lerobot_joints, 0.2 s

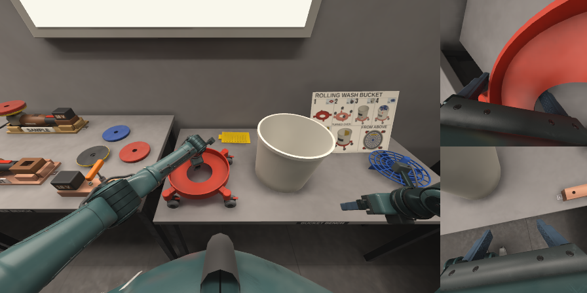R joints -34 61 26 124 57 -71 18, 360 -427 164, 41 1 -91, 1 -100 0, 94. L joints 52 4 -55 45 13 -66 -23, 661 135 59, 49 23 -84, -76 -36 -54, 99. Torso joints 395. Base. Head 0 42. Camera 113 0 630, 74 0 -67, 0 -100 0
{"right_j1.pos": -34.5, "right_j2.pos": 60.9, "right_j3.pos": 26.3, "right_j4.pos": 123.9, "right_j5.pos": 56.5, "right_j6.pos": -70.6, "right_j7.pos": 18.4, "right_grip.pos": 85, "left_j1.pos": 52.4, "left_j2.pos": 3.8, "left_j3.pos": -55.5, "left_j4.pos": 44.8, "left_j5.pos": 12.8, "left_j6.pos": -66.3, "left_j7.pos": -23.4, "left_grip.pos": 90, "t1.pos": 395.0, "forward.pos": 0.0, "left.pos": 0.0, "turn_left.pos": 0.0, "pan.pos": 0.0, "tilt.pos": 42.0}

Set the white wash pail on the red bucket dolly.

{"right_j1.pos": -34.5, "right_j2.pos": 60.9, "right_j3.pos": 26.3, "right_j4.pos": 124.0, "right_j5.pos": 56.5, "right_j6.pos": -70.6, "right_j7.pos": 18.4, "right_grip.pos": 85, "left_j1.pos": 52.2, "left_j2.pos": 4.4, "left_j3.pos": -55.4, "left_j4.pos": 46.9, "left_j5.pos": 12.8, "left_j6.pos": -67.7, "left_j7.pos": -23.2, "left_grip.pos": 90, "t1.pos": 395.0, "forward.pos": 0.0, "left.pos": -0.1, "turn_left.pos": 0.0, "pan.pos": 0.0, "tilt.pos": 41.9}
